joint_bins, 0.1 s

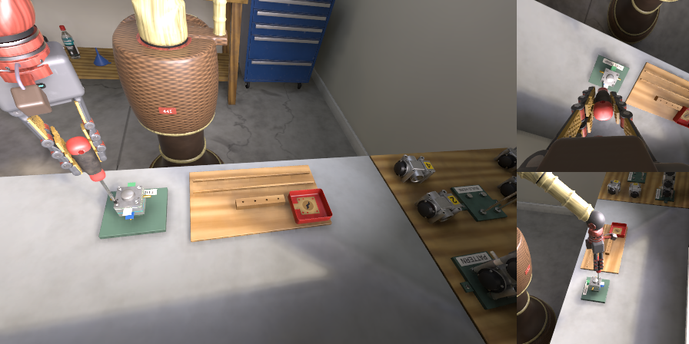R joints 6 17 25 84 1 54 145, 635 -56 252, -1 1 -100, -49 87 1, 30. Torso joints 263. Camera 952 172 601, -61 17 -77, 12 98 13

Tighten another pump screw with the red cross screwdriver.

128 129 128 127 127 129 85 42 128
